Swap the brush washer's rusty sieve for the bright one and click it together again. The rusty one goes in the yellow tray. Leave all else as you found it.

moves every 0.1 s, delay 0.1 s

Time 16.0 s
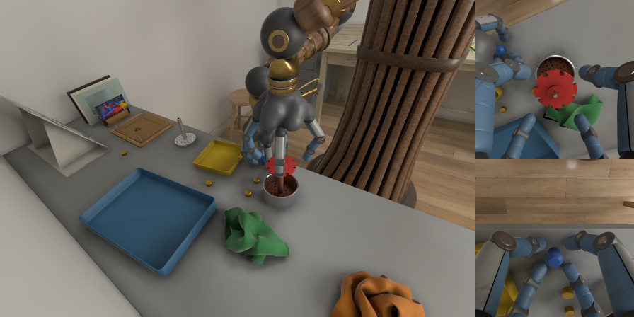C540 R508634403500600500514500401046t500468679i534500679m500533679r467500679e579538476 L517596365500600500598500479104t500562678i561500679m500439679r438500678e600464346

hold
R501500502m500499499 L500500501t500497500i496500500m500504500r503500500
R501495502 L500504500t500496500i495500500m500505500r504500500
R501488501r500500499 L500508500t500496500m500505500r504500500
R501479500r501500499 L500512500t500496500i495500500m500505500r504500500
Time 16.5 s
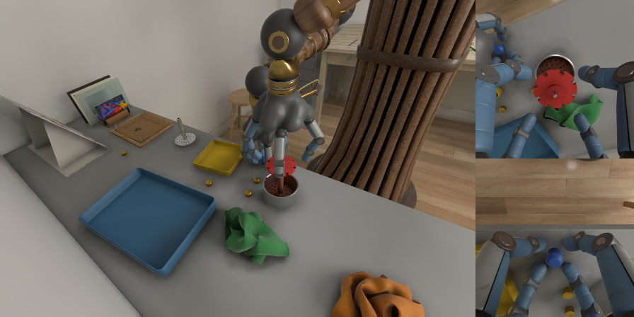C540 R508633403500600500514500401045t500468679i532500679m500532679r467500679e579538477 L517597365500600500598500480099t500560678i559500679m500441679r440500678e600465346

R501476501r501500500e503499497 L500514500t500496500i495500500m500505500r504500500
R500481501 L501512501t500496500i495500500m500505500r504500500
R500488500 L501508501t500496500i495500500m500505500r504500500
R500494500 L501504501t500496500i496500500m500505500r504500500
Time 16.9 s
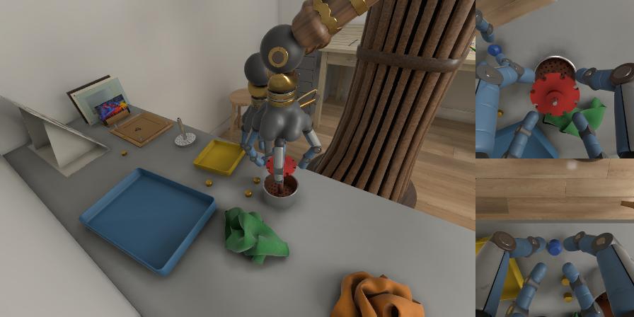C540 R508624403500600500514500401044t500468679i532500679m500532678r468500679e581539478 L517603364500600500598500479088t500555678i553500679m500447679r445500678e599470349

R501498501 Lt500496500i496500500m500505500r504500500
R501499501 Lt500496500i496500500m500505500r504500500
Lt500496500i496500500m500505500r504500500
Lt500496500i496500500m500505500r504500500
